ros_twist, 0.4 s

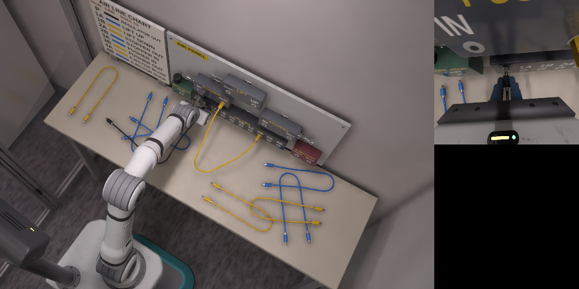R 684 60 978, 58 3 -81, 4 -100 0, 13. Base. Camera 12 -357 2536, 35 17 -92, 53 -85 4

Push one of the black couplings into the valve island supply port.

twist: {linear: {x: 0.025, y: 0.001, z: 0.000}, angular: {x: 0.00, y: -0.02, z: 0.00}}
gripper: {position: 0.000}
cmd_vel: {linear: {x: 0.000, y: 0.000}, angular: {z: 0.000}}
